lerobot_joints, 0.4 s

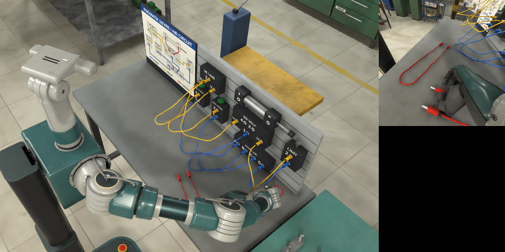R joints 75 47 -116 59 -34 72 94, 466 -258 3, -44 4 -90, 10 99 -1, 10, tips 17 29 106, 18 65 108, 7 43 74, -10 40 66, -22 39 59. Torso joints 718. Base. Camera -71 -716 1277, 41 53 -74, 79 -61 0
{"j1.pos": 74.8, "j2.pos": 46.6, "j3.pos": -116.2, "j4.pos": 59.3, "j5.pos": -34.2, "j6.pos": 71.6, "j7.pos": 94.3, "grip.pos": 11, "thumb_x.pos": 17.1, "thumb_y.pos": 28.6, "thumb_z.pos": 106.2, "index_x.pos": 17.5, "index_y.pos": 64.8, "index_z.pos": 107.7, "middle_x.pos": 6.7, "middle_y.pos": 43.4, "middle_z.pos": 73.8, "ring_x.pos": -10.0, "ring_y.pos": 40.0, "ring_z.pos": 65.9, "little_x.pos": -21.5, "little_y.pos": 39.2, "little_z.pos": 59.4, "t1.pos": 718.5, "forward.pos": 0.0, "left.pos": 0.0, "turn_left.pos": 0.0}

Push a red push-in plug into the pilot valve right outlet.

{"j1.pos": 73.7, "j2.pos": 45.7, "j3.pos": -115.9, "j4.pos": 58.2, "j5.pos": -34.0, "j6.pos": 71.1, "j7.pos": 93.7, "grip.pos": 11, "thumb_x.pos": 17.2, "thumb_y.pos": 28.7, "thumb_z.pos": 106.2, "index_x.pos": 17.4, "index_y.pos": 64.6, "index_z.pos": 107.6, "middle_x.pos": 6.7, "middle_y.pos": 44.3, "middle_z.pos": 73.2, "ring_x.pos": -10.1, "ring_y.pos": 40.1, "ring_z.pos": 65.3, "little_x.pos": -20.8, "little_y.pos": 39.5, "little_z.pos": 58.5, "t1.pos": 718.5, "forward.pos": 0.0, "left.pos": 0.0, "turn_left.pos": 0.0}
